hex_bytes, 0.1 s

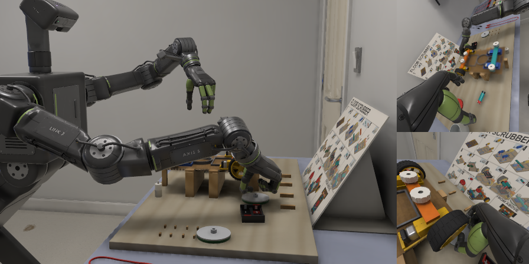R 152 360 1089, -12 93 34, 94 0 34, 14, tips 17 25 106, 17 66 107, 7 43 74, -10 40 66, -22 39 60. L -2 178 1419, -1 100 1, -58 -1 82, 82, tips 15 2 124, 24 -95 126, 6 -96 125, -10 -40 66, -21 -39 59. Base. Camera 1221, 0 18 98, 100 1 0

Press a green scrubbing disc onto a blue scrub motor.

80B7FE82B800800800D6980080080080080080080080080080080080080080080080080080080080080025C800800800800800800800800800800800800800800800800800800
